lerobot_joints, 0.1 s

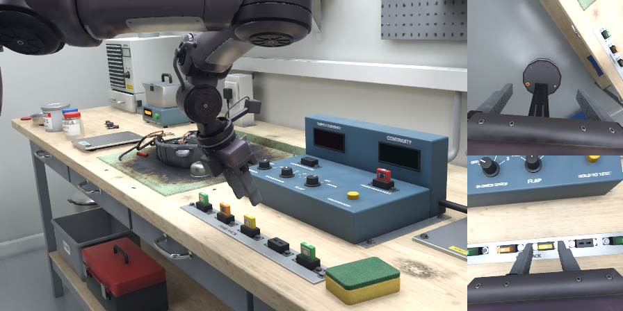R joints 51 88 -70 124 -69 -36 167, 390 -419 985, 30 -29 -91, -71 -71 0, 42. L joints 162 7 -125 109 -40 60 -163, 376 -12 1280, 0 0 -100, 0 -100 0, 110. Torso joints 838. Camera -568 -633 1312, 94 23 -25, 22 -97 -6
{"right_j1.pos": 50.9, "right_j2.pos": 88.2, "right_j3.pos": -69.9, "right_j4.pos": 124.4, "right_j5.pos": -68.8, "right_j6.pos": -36.0, "right_j7.pos": 166.9, "right_grip.pos": 38, "left_j1.pos": 161.6, "left_j2.pos": 6.8, "left_j3.pos": -124.6, "left_j4.pos": 108.7, "left_j5.pos": -40.2, "left_j6.pos": 59.9, "left_j7.pos": -162.7, "left_grip.pos": 100, "t1.pos": 837.8}

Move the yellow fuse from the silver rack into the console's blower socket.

{"right_j1.pos": 49.8, "right_j2.pos": 87.7, "right_j3.pos": -70.7, "right_j4.pos": 123.8, "right_j5.pos": -67.0, "right_j6.pos": -37.0, "right_j7.pos": 166.1, "right_grip.pos": 38, "left_j1.pos": 161.6, "left_j2.pos": 6.9, "left_j3.pos": -124.5, "left_j4.pos": 108.7, "left_j5.pos": -40.2, "left_j6.pos": 59.8, "left_j7.pos": -162.7, "left_grip.pos": 100, "t1.pos": 837.9}
